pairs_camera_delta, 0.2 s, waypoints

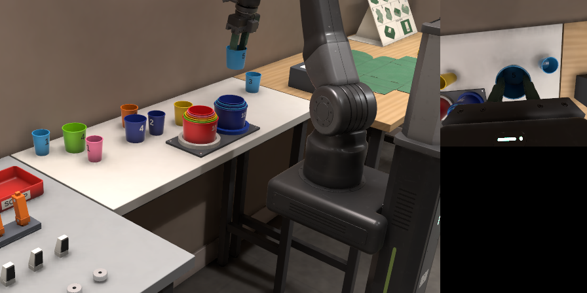R 54 -307 1861, -19 84 51, 62 -30 72, 37. Base. Camera 1478, 6 -90 -42

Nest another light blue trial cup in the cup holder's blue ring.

position x=-3 y=+20 z=-51 rotation rx=-0.3 ry=-0.1 rz=-0.1 grip=+3 | base forward=+0 left=+0 turn_left=+0.0
